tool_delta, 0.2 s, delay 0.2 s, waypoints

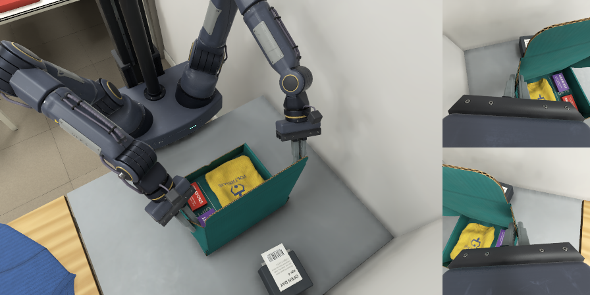R -68 700 192, 50 77 -40, -62 0 -78, 7. L 225 700 375, 13 76 -63, -98 0 -21, 6. Base. Camera 985, 0 86 51, 100 0 0

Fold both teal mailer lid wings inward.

R500496500494500508497 L501503500506500493494 B500500500
